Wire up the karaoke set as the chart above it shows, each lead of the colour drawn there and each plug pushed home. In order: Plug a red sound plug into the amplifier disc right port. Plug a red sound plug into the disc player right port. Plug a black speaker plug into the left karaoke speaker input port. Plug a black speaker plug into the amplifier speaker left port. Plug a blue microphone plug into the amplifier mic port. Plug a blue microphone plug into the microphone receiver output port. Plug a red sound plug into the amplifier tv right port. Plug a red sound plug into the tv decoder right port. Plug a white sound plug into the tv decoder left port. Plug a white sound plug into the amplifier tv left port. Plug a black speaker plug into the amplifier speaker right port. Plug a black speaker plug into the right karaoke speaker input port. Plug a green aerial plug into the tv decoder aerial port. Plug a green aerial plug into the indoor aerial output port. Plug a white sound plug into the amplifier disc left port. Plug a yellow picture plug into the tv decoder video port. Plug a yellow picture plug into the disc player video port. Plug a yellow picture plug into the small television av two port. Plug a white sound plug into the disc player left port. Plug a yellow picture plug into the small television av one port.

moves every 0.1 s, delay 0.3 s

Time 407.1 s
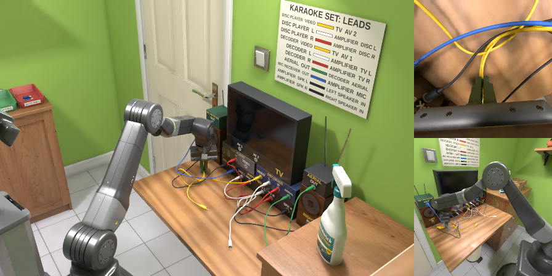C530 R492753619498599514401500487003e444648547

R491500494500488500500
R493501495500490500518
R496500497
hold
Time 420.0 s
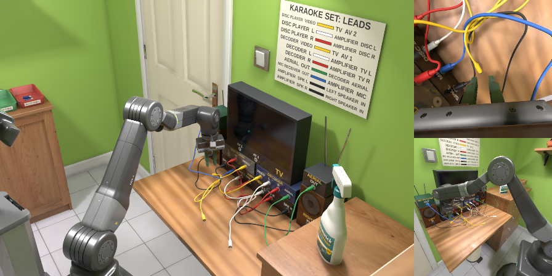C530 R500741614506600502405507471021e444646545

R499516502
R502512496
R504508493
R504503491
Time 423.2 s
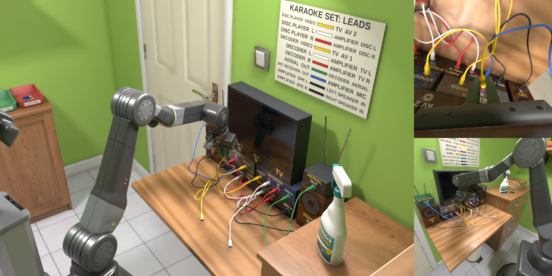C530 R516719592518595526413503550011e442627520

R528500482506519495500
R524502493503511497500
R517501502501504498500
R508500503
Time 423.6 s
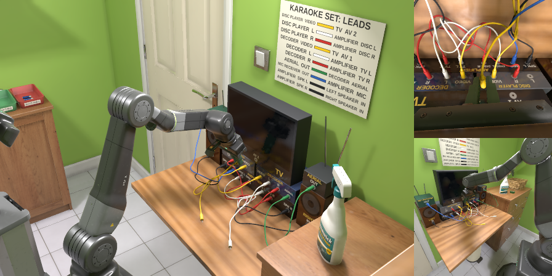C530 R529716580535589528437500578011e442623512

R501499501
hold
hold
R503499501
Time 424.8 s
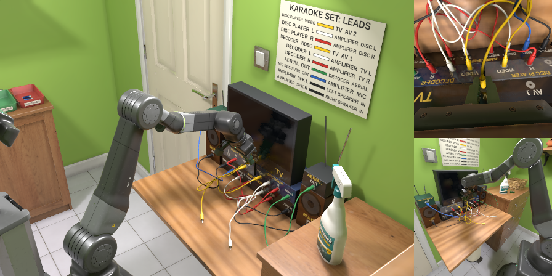C530 R538717583539588527443500582011e448627516

hold
R503500502
R506500504
R507500505
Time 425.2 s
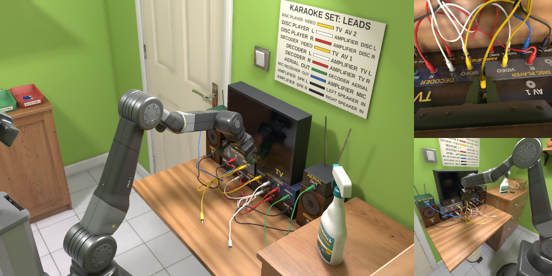C530 R539717583539588527443500582011e448627516

R508500505
R510500506
R509500506
hold
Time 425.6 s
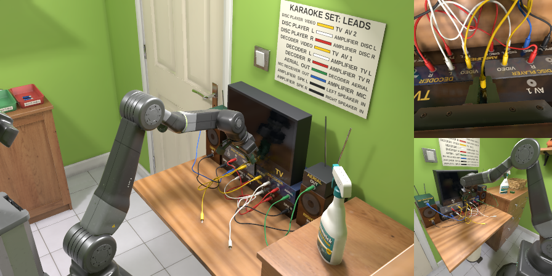C530 R540717584538589527443500582011e450629518

hold
R506500504
R503500502
R502500502
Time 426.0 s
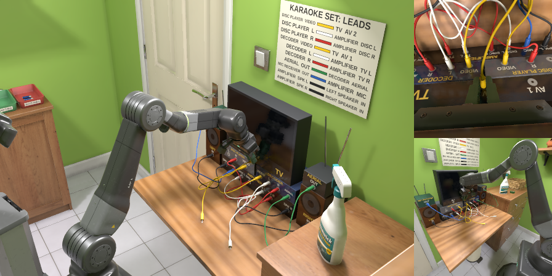C530 R540717584537589526443500582011e451630518

hold
hold
R500500500500500500500
hold
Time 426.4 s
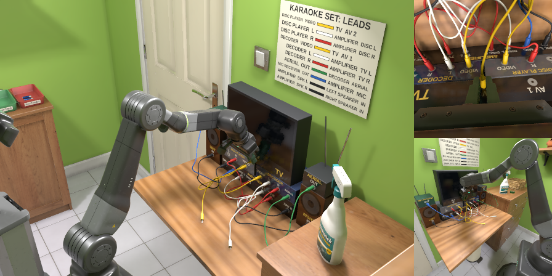C530 R540717584538589527443500582011e450629518

hold
hold
R499499499
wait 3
R499499499500500500510
hold
hold
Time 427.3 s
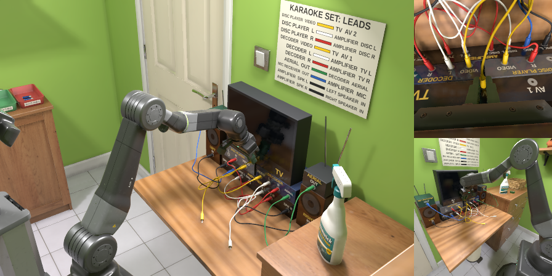C530 R540717584538589527443500582011e450629517

hold
hold
hold
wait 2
R497492498501500499500
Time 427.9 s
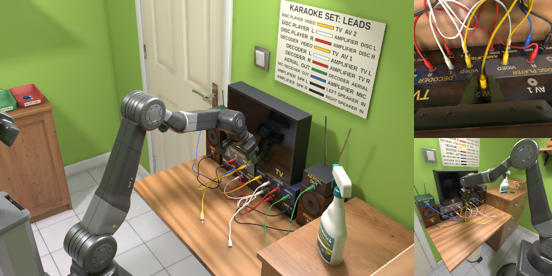C530 R540717584538589527443500582021e450629517

R493485495501501499500
R486478484500506499500
R480476473500513500500
R475480459500525501500
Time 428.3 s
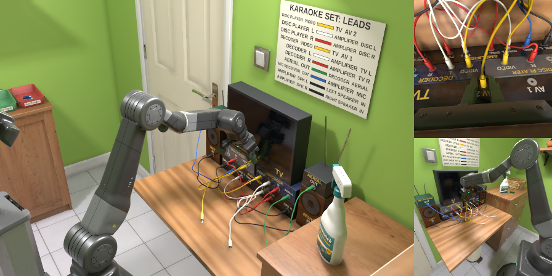C530 R540715583539588527443500582021e448627516

R472487447499536501500
R471491442499542501500
R471494441499544501500
R475502442499545501500
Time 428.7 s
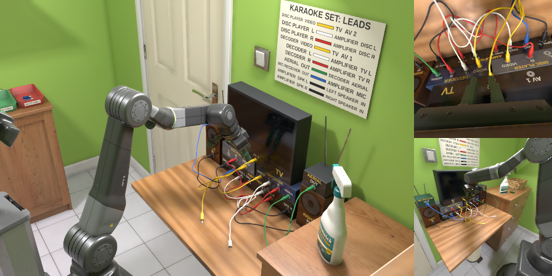C530 R530706569544588515469499595021e436619505

R478511444500546501500
R484522449500546501500
R489532454500546501500
R495543460500546501500
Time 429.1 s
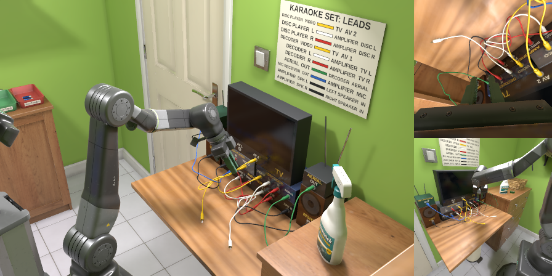C530 R520704547544589488527500596021e430616499

R499550464500545501500
R500550469500542501500
R500545473500537501500
R501534481500527500500
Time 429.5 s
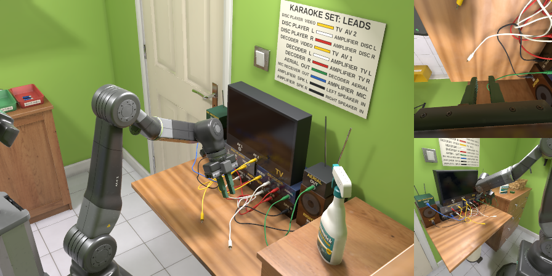C530 R515718526525590463583499556021e437618502

R500521488500517500500
R499509494500509500500
hold
hold
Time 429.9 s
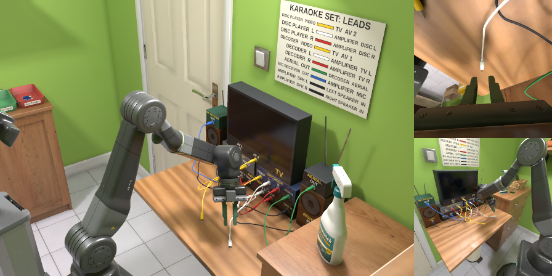C530 R516738515501590456600501504021e452626509

R499499500
hold
hold
hold
R498499500
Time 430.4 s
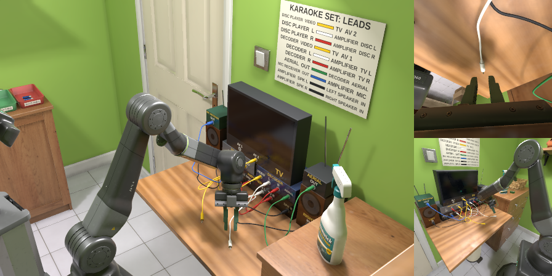C530 R516740513498590456600501496021e455627509

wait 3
R499508496
R499516493
R499522491501499499500
R499524491
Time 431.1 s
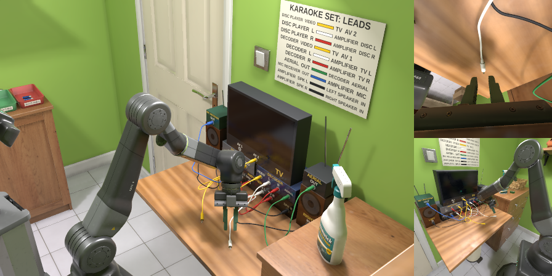C530 R516741513498590456600501496021e455628509

R499521494500500500500
R499514498
R499507500
hold
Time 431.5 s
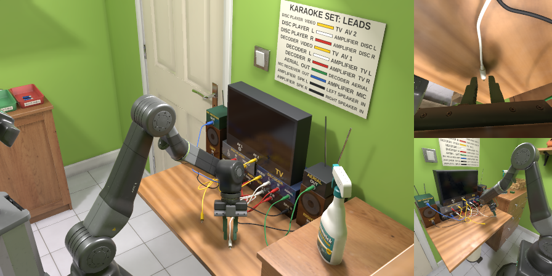C530 R515751510499590456600500497021e460631511

hold
R499499500500500500479
hold
hold
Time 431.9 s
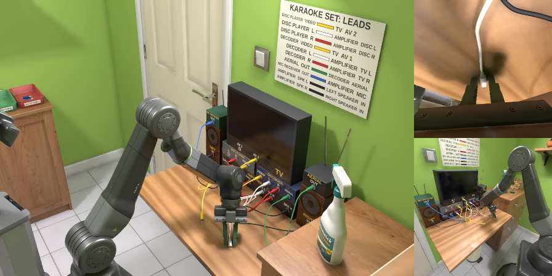C530 R515754510498590456600500497021e461632512

hold
hold
hold
hold
hold
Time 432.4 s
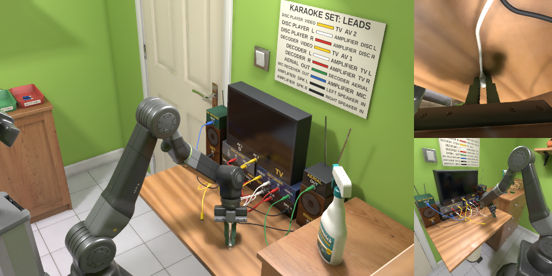C530 R515754510498590456600500497010e461632512

R498492500500498500500
R497482502500496500500
R494471506500492499500
R490463511500486500500
R485461521500478500500
R482463529500472500500
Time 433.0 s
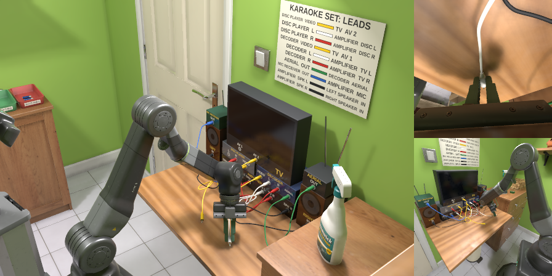C530 R515748510500590456600500502010e458630511

R480465537500467500500
R479467542501464501500
R479471546501462501500
R481476550501462501500
